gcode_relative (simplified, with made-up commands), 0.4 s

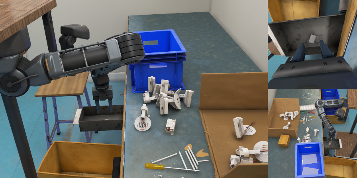R 502 369 84, 0 0 -100, 97 23 0, 51. Camera 867 -854 881, -15 87 -48, 99 14 -5

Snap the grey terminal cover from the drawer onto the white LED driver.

G91 G1 X-3.9 Y-1.1 Z-1.2 A0.0 B0.1 C42.3 S51.0
